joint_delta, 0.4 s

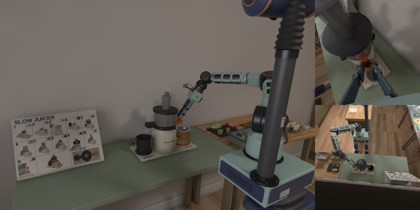R joints 58 74 84 89 130 -61 -50, 611 13 948, 18 52 -84, 95 -31 1, 20. Torso joints 332. Base. Camera -467 737 1401, 85 -44 -29, -46 -89 1

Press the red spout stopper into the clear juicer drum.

R492494496496500492506480 T499 B500500500
